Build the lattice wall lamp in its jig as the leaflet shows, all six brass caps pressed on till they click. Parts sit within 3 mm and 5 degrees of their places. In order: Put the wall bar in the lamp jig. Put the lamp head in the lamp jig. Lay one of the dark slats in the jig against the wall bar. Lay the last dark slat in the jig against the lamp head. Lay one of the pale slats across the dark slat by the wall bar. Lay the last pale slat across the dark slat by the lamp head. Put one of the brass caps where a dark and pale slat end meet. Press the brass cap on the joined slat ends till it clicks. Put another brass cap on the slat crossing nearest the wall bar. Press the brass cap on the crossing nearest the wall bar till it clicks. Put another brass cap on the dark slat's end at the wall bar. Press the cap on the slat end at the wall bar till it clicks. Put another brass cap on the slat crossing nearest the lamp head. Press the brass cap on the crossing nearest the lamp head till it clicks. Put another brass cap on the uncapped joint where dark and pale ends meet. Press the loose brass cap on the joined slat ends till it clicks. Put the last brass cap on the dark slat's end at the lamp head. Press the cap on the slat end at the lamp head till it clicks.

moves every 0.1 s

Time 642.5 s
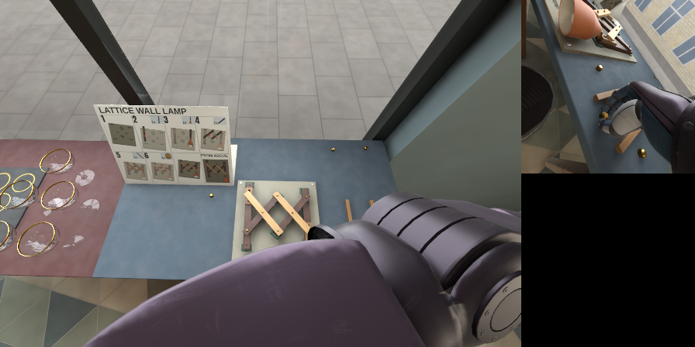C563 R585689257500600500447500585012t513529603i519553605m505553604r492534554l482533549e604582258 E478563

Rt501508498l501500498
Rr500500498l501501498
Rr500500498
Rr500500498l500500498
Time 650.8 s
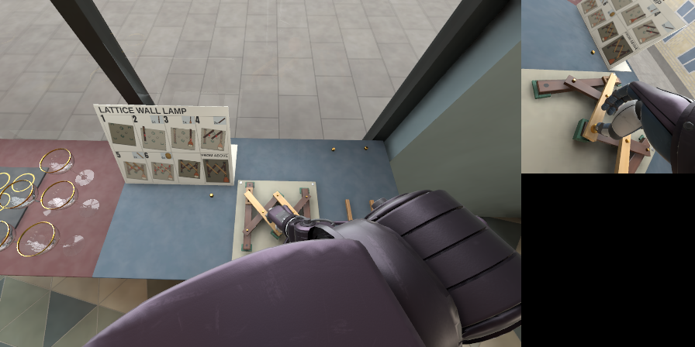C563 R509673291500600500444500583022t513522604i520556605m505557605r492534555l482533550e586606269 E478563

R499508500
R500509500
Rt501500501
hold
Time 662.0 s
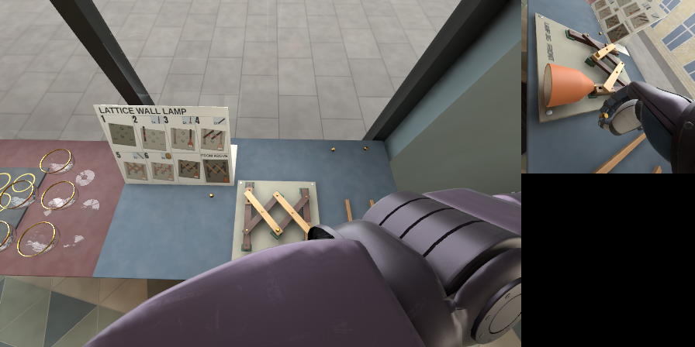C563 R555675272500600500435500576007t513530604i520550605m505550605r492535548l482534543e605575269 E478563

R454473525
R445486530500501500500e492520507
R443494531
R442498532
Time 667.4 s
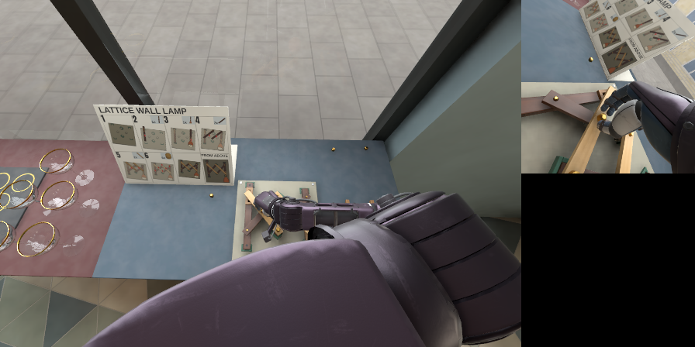C563 R499675302500600500437500578018t512525604i520555605m505555605r492535548l482534543e578611277 E478563

R496491504r500499503l500499504
R493495507r500499505l500499503
R491498508r500499504
R492501508r500499504l500500501
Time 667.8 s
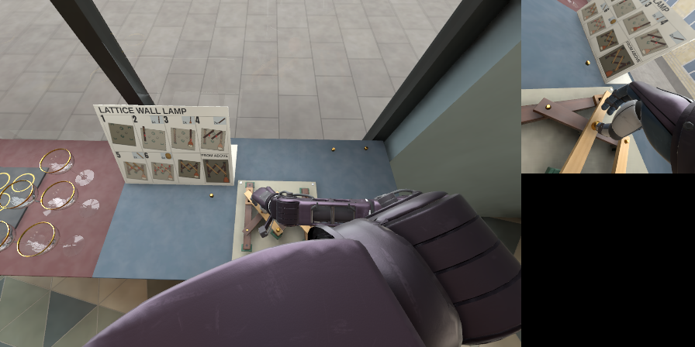C563 R497673305500600500437500578022t512522604i520557605m505557605r492534553l482533547e577611279 E478563

R495503505r500500502l500500501
R498503502l500500501
Rr500500501l500500501
Rl501500501
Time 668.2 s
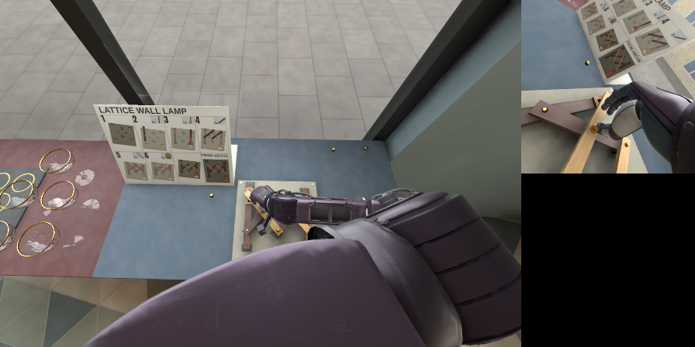C563 R496673306500600500437500578022t512522604i520557605m505557605r492534555l482533548e576611280 E478563

Rt500500501l501500502
hold
hold
hold
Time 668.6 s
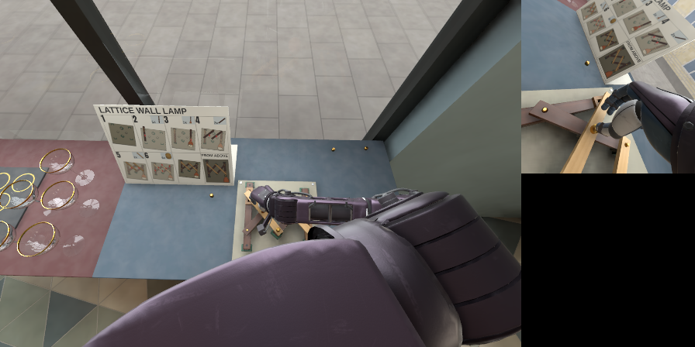C563 R496673306500600500437500578022t512522605i520557605m505557605r492534556l482533550e576611280 E478563

hold
R500506500
R500509500
R500509499
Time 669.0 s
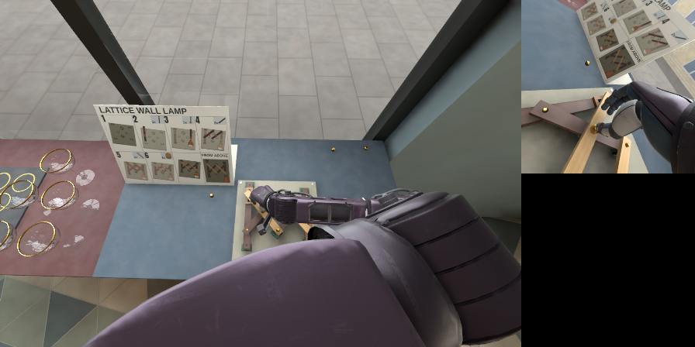C563 R496674307499600500437500578022t512522605i520557605m505557605r492534556l482533550e576612280 E478563

hold
Rt501500500
hold
hold
R500503501t502500500
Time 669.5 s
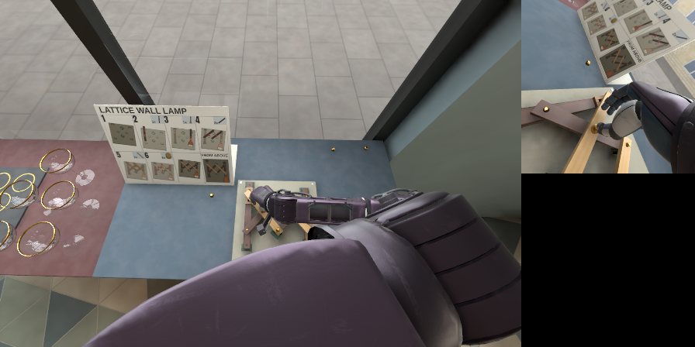C563 R496674307500600499437500578022t512522604i520557605m505557605r492534556l482533550e575612281 E478563

R500499500
R502498497t501499501
R505497492
R506500490
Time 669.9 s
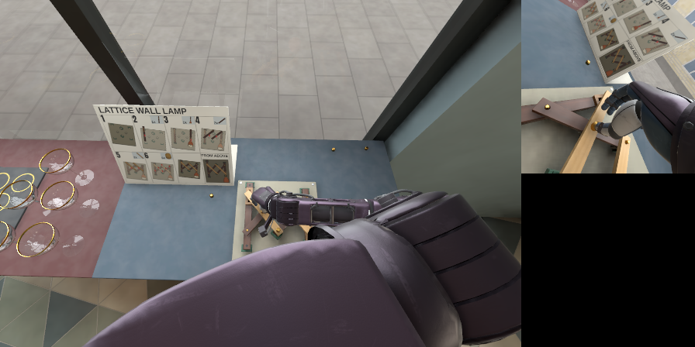C563 R498673305500600500437500578022t513522605i520557605m505557605r492534556l482533550e577611279 E478563

R506503491t499500500
R503506496
R500509499
R499508500
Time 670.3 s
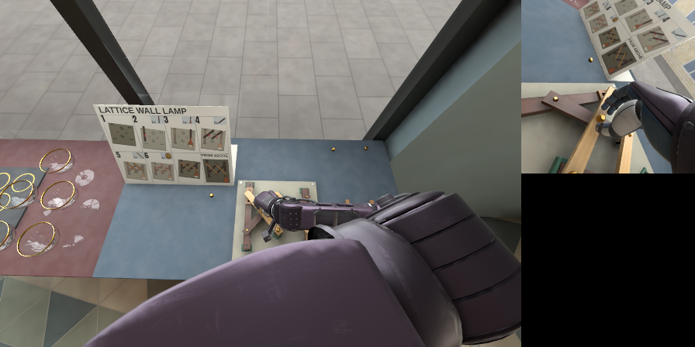C563 R499675303500600500437500578022t513522605i520557605m505557605r492534556l482533550e578611277 E478563

R499504500
hold
R499501500
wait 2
Rt500506500i500496501m500495500
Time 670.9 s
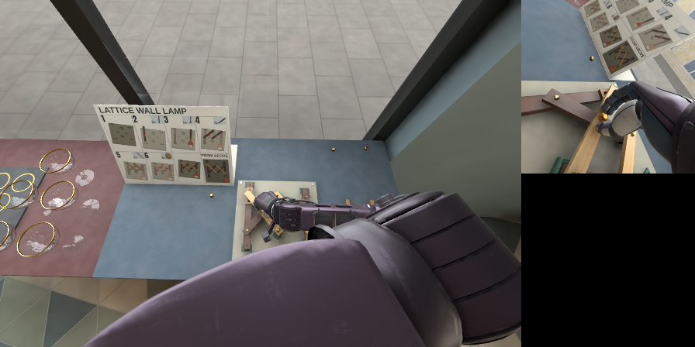C563 R499677303500600500437500578022t512522605i520557605m505557605r492534556l482533550e578611277 E478563

hold
Rt500507500i500495500m500495500
Ri500496500m500497500
Rt501507498i499496499m500497499r500500499
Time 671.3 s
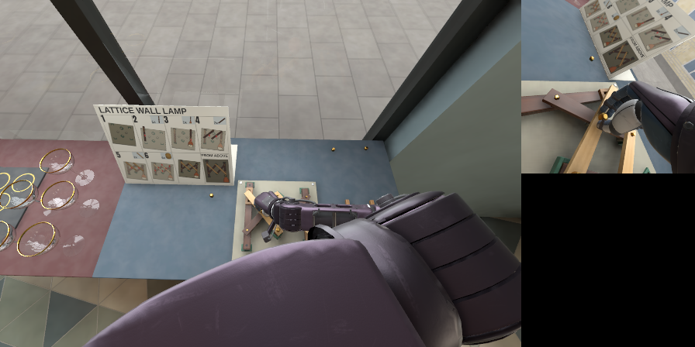C563 R499677303500600500437500578011t512527605i520551606m505551605r492534556l482533550e578611277 E478563

Rt501511496i499494498m500495498r500500498l500500498
Rt501514495i499493497m500494497r500500497
R499500500
Rt501512496i499494498r500500498l501500498
Rr500500498
Rr500500498l500500498
Rr500500498l500500498
R499499500
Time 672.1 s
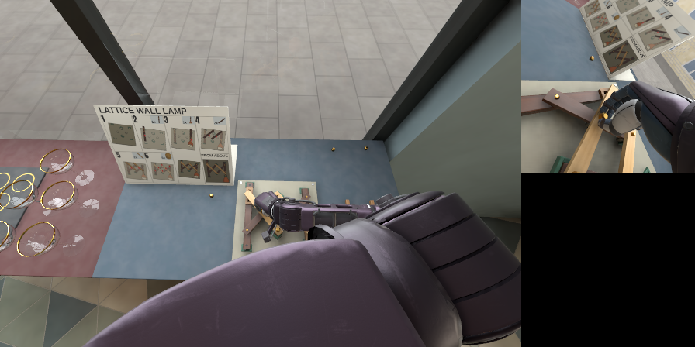C563 R499677303500600500437500578007t513530604i520549605m506549604r492534551l482533546e578611277 E478563

R499497500r500500498l500500498
hold
hold
Rr499501499l500501499
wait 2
